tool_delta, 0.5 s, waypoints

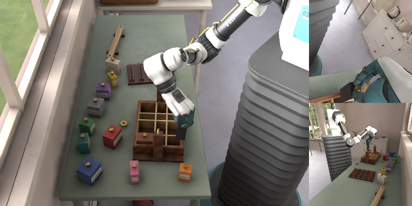R 99 869 793, 2 100 -3, 73 -4 -68, 7, tips 15 34 124, 24 56 126, 6 56 125, -10 42 58, -22 41 53. Base. Camera 1030, 0 70 71, 100 0 0

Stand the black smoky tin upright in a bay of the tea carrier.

R539366508499501480493t501508498i499495498m500498499r500500500l500500500 B500500500
